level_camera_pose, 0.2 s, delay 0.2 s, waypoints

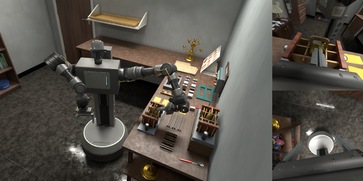R -326 970 923, 0 100 0, -100 0 3, 110. L 236 924 1038, -82 47 33, 39 5 92, 3. Base. Camera 1063, 3 58 81, 100 -6 0
R418743481500600500400500503110 L559731510418547533539505592003 B500500500

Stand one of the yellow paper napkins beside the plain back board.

L560737510416543533539505592005
